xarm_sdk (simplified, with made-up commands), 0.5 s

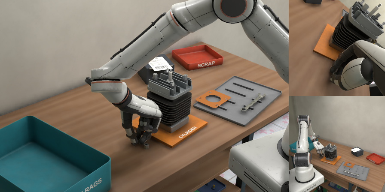R 459 328 22, 0 1 -100, 15 -99 -1, 1, tips 21 55 177, 34 78 178, 9 76 177, -14 61 79, -32 60 72. Base. Camera -661 964 904, 75 -44 -49, -49 -87 2
arm.set_servo_cartesian([459.2, 328.1, 22.4, -179.4, 0.0, 8.6])
arm.set_gripper_position(6)
arm.move_thumb(21.3, 54.7, 176.7)
arm.move_index(34.3, 77.7, 177.8)
arm.move_middle(8.7, 76.2, 177.2)
arm.move_ring(-14.3, 61.2, 79.5)
arm.move_little(-31.5, 59.8, 71.8)
base.move(0.0, 0.0, 0.0)

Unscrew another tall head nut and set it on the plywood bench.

arm.set_servo_cartesian([459.2, 328.1, 22.5, -179.4, 0.0, 8.6])
arm.set_gripper_position(41)
arm.move_thumb(21.2, 51.2, 177.1)
arm.move_index(34.4, 81.1, 178.4)
arm.move_middle(8.7, 79.5, 177.5)
arm.move_ring(-14.5, 61.5, 79.3)
arm.move_little(-31.0, 59.8, 71.7)
base.move(-0.1, 0.0, 0.0)
